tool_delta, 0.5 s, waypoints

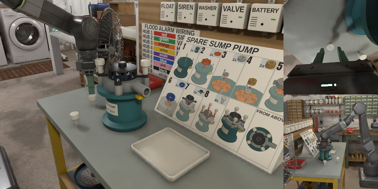R -194 322 781, 0 100 0, 20 0 -98, 44. Base. Camera 396, 0 41 91, 100 1 0

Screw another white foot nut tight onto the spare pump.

R500499533 B500500500
